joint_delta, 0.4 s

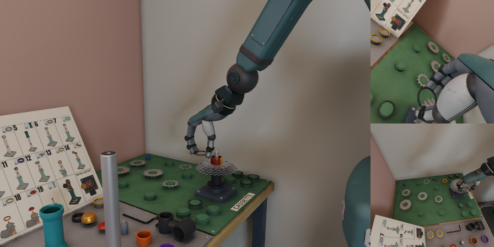R joints 7 16 130 -5 0, 535 -43 158, 2 0 -100, 99 -12 2, 35, tips 15 21 125, 21 71 126, 4 71 126. Torso joints 646. Base. Camera 91 632 405, 58 -79 -20, -81 -59 -1

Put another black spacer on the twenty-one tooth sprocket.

R572501483518500486t500507498i500497499m500498499 B500500500
